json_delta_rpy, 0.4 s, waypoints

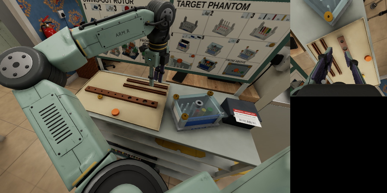R 582 -229 1025, 0 -1 -100, -43 90 -1, 36. Base. Head -23 47. Camera 229 -31 1347, 63 -27 -73, -39 -92 0

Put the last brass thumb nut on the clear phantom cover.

{"arm": {"position": {"x": 42.8, "y": 76.4, "z": -0.2}, "rotation": {"roll": 0.2, "pitch": -0.1, "yaw": 37.2}}, "base": {"forward": -0.1, "left": -0.1, "turn_left": 0.1}}
